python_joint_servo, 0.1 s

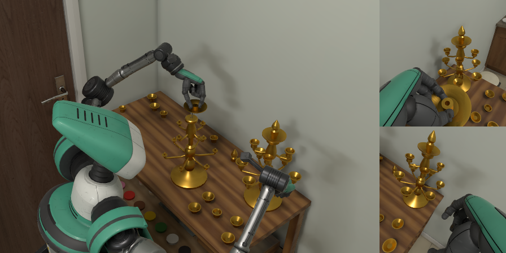R joints 117 67 -64 94 106 -88 15, 518 -270 309, -9 24 -97, 92 40 1, 38, tips 15 11 125, 15 83 125, 6 44 74, -10 40 66, -21 39 60. L joints 124 63 -68 97 114 -81 37, 499 185 354, -15 -49 -86, -96 28 0, 7, tips 17 -32 124, 17 -62 125, 7 -45 63, -10 -43 56, -22 -42 51. Torso joints 157. Base. Camera -166 -1066 1336, 36 71 -61, 90 -44 4
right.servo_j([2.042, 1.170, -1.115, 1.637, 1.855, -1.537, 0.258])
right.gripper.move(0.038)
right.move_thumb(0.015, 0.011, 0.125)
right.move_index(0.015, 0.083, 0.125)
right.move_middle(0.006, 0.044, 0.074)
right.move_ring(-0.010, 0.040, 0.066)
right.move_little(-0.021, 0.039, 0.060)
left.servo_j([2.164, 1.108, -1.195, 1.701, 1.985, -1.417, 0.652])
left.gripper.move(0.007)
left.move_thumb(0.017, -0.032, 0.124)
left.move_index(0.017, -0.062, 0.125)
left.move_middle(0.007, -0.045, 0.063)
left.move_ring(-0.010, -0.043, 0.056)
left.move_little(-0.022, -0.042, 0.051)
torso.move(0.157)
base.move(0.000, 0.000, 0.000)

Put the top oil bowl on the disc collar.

right.servo_j([2.040, 1.171, -1.117, 1.638, 1.855, -1.535, 0.257])
right.gripper.move(0.037)
right.move_ring(-0.010, 0.041, 0.066)
right.move_little(-0.021, 0.038, 0.060)
left.servo_j([2.170, 1.124, -1.201, 1.710, 1.996, -1.419, 0.646])
left.gripper.move(0.000)
left.move_thumb(0.020, -0.054, 0.116)
left.move_index(0.019, -0.041, 0.117)
left.move_little(-0.021, -0.042, 0.051)
